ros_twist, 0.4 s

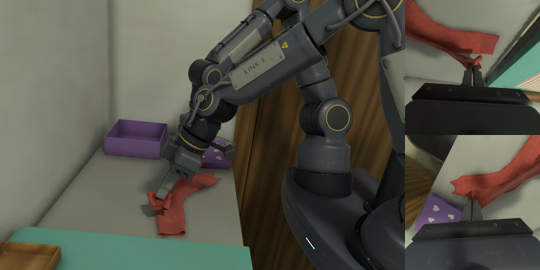R 408 -200 72, 0 0 -100, 83 56 0, 3. L 505 -14 74, 43 0 -90, 0 100 0, 4. Base. Camera 528 574 445, -15 -92 -37, -99 13 10

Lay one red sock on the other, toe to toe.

right_twist: {linear: {x: -0.021, y: 0.008, z: -0.026}, angular: {x: 0.00, y: 0.00, z: 0.00}}
right_gripper: {position: 0.000}
left_twist: {linear: {x: -0.018, y: 0.013, z: -0.024}, angular: {x: 0.00, y: 0.00, z: 0.00}}
left_gripper: {position: 0.007}
cmd_vel: {linear: {x: 0.000, y: 0.000}, angular: {z: 0.000}}
